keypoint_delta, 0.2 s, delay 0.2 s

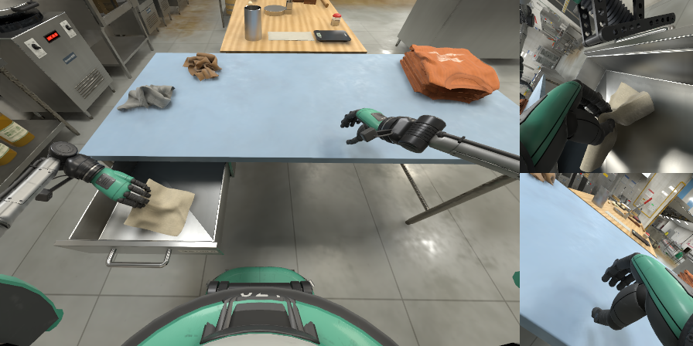R 296 412 437, -13 93 33, -13 -35 93, 45, tips 15 17 124, 21 77 125, 4 77 126, -13 77 122, -28 79 109. L -392 527 237, 26 96 7, -83 19 52, 0, tips 16 -43 122, 21 -58 125, 4 -56 124, -12 -53 122, -27 -55 109. Base. Head 0 48. Camera 1265, 0 83 55, 100 0 0

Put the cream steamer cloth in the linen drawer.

R500500500500501496499498504t500500500i500500500m500499500r500499500l500500500 L494506500502499501502499501t501490496i500507498m500502499r500500500l500500500 B500500500
